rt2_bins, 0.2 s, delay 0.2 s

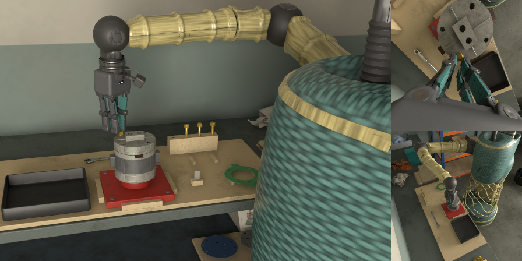R 703 14 181, 1 0 -100, -23 97 0, 12. Base. Camera -247 658 642, 66 -65 -38, -69 -72 3

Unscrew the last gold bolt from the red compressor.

0 123 132 128 127 128 201 239 128 128 128
